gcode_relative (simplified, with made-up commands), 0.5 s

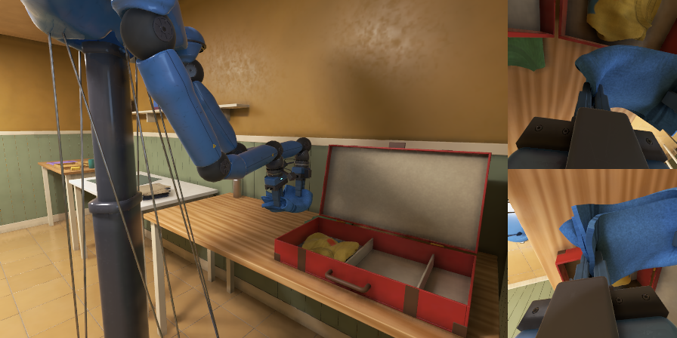R 431 209 999, 13 16 -98, 64 74 20, 10. L 545 339 1002, -7 -13 -99, -66 -74 14, 9. Base. Camera 286 -850 1308, 4 99 -16, 100 -4 0

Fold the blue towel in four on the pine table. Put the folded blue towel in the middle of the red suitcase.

T1 G91 G1 X0.0 Y0.0 Z0.0 A0.0 B0.0 C0.0 S5.3
T2 G91 G1 X0.0 Y0.0 Z0.0 A0.0 B0.0 C0.0 S5.8
M100 (base) 81.0 -71.9 -0.4
